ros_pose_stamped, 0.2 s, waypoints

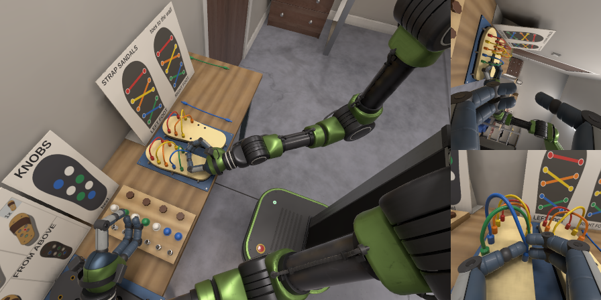R 551 41 875, 97 -6 -23, 0 -97 25, 0, tips 0 -9 129, 12 8 130, -12 10 130. L 539 312 1055, 21 -97 -9, 23 -4 97, 26, tips 0 22 129, 12 -21 131, -12 -21 131. Base. Camera 304 363 1586, 16 -46 -87, -93 -37 3
right_pose: {position: {x: 0.5510, y: 0.0408, z: 0.8746}, orientation: {x: 0.780, y: 0.076, z: 0.613, w: 0.097}}
right_gripper: {position: 0.0005}
right_thumb: {thumb_x: 0.0000, thumb_y: -0.0085, thumb_z: 0.1287}
right_index: {index_x: 0.0115, index_y: 0.0078, index_z: 0.1302}
right_middle: {middle_x: -0.0115, middle_y: 0.0102, middle_z: 0.1299}
left_pose: {position: {x: 0.5392, y: 0.3116, z: 1.0548}, orientation: {x: 0.721, y: 0.155, z: -0.001, w: 0.675}}
left_gripper: {position: 0.0262}
left_thumb: {thumb_x: 0.0000, thumb_y: 0.0219, thumb_z: 0.1292}
left_index: {index_x: 0.0115, index_y: -0.0214, index_z: 0.1309}
left_middle: {middle_x: -0.0115, middle_y: -0.0213, middle_z: 0.1306}
base: {forward: 0.0000, left: 0.0000, turn_left: 0.000}

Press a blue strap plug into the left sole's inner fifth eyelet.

right_pose: {position: {x: 0.5484, y: 0.0410, z: 0.8758}, orientation: {x: 0.780, y: 0.075, z: 0.614, w: 0.097}}
right_gripper: {position: 0.0173}
right_thumb: {thumb_x: 0.0000, thumb_y: -0.0187, thumb_z: 0.1293}
right_index: {index_x: 0.0115, index_y: 0.0172, index_z: 0.1304}
right_middle: {middle_x: -0.0115, middle_y: 0.0173, middle_z: 0.1304}
left_pose: {position: {x: 0.5394, y: 0.3119, z: 1.0547}, orientation: {x: 0.721, y: 0.155, z: -0.001, w: 0.675}}
left_gripper: {position: 0.0263}
left_thumb: {thumb_x: 0.0000, thumb_y: 0.0228, thumb_z: 0.1292}
left_index: {index_x: 0.0115, index_y: -0.0214, index_z: 0.1310}
left_middle: {middle_x: -0.0115, middle_y: -0.0213, middle_z: 0.1308}
